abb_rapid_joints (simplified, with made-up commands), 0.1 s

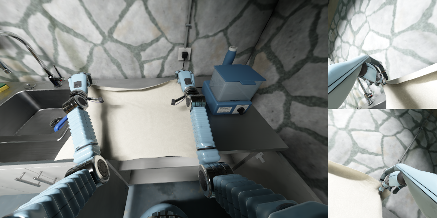R joints 31 0 6 86 3 -24 -4, 726 -126 1018, 64 6 -77, 77 6 64, 0, tips 17 82 122, 25 93 127, 6 93 127, -11 91 122, -28 93 106. L joints 36 7 35 78 17 -23 -26, 725 401 1019, 61 19 -77, -74 -22 -64, 0, tips 15 -81 126, 25 -91 128, 6 -93 127, -11 -90 122, -27 -93 106. Torso joints 440. Camera 115 -4 1400, 70 -4 -71, -5 -100 0
T_ROB_R: MoveAbsJ [30.6,-0.3,6.3,86.2,3.2,-24.2,-3.6], v10, fine, tool0;
T_ROB_R: g_MoveTo 0.0;
T_ROB_R: Set_thumb [16.7,82.3,122.4];
T_ROB_R: Set_index [24.8,93.3,126.7];
T_ROB_R: Set_middle [6.1,92.9,126.8];
T_ROB_R: Set_ring [-10.9,90.9,122.1];
T_ROB_R: Set_little [-27.5,93.5,105.6];
T_ROB_L: MoveAbsJ [35.8,6.7,35.4,78.2,16.6,-22.8,-26.4], v10, fine, tool0;
T_ROB_L: g_MoveTo 0.0;
T_ROB_L: Set_thumb [14.9,-81.1,125.6];
T_ROB_L: Set_index [24.8,-91.1,127.7];
T_ROB_L: Set_middle [6.0,-93.1,127.4];
T_ROB_L: Set_ring [-11.0,-89.6,122.4];
T_ROB_L: Set_little [-27.3,-92.6,106.2];
Set_torso [440.2];

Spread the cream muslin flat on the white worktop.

T_ROB_R: MoveAbsJ [38.4,0.4,8.9,73.3,1.5,-26.1,-2.9], v600, fine, tool0;
T_ROB_R: Set_thumb [17.1,88.7,121.1];
T_ROB_R: Set_index [23.9,88.8,125.2];
T_ROB_R: Set_middle [5.8,90.0,126.1];
T_ROB_R: Set_ring [-10.9,91.0,122.1];
T_ROB_R: Set_little [-27.4,93.4,105.5];
T_ROB_L: MoveAbsJ [43.2,9.8,37.7,63.6,13.0,-23.0,-25.5], v600, fine, tool0;
T_ROB_L: Set_thumb [16.6,-87.3,123.4];
T_ROB_L: Set_index [23.4,-85.8,125.8];
T_ROB_L: Set_middle [6.0,-91.1,125.9];
